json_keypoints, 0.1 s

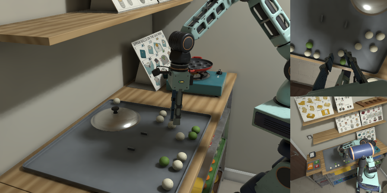R 250 435 111, 1 6 -100, 85 -52 -3, 42. Base. Camera -445 1084 595, 74 -55 -39, -60 -80 -2
{"arm": {"points": [248.8, 427.2, 230.7, 223.2, 451.0, 111.8, 276.1, 418.8, 110.1]}, "base": [0.0, 0.0, 0.000]}

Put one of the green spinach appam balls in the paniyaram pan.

{"arm": {"points": [219.5, 474.7, 217.8, 192.8, 495.3, 98.5, 246.9, 464.9, 97.3]}}
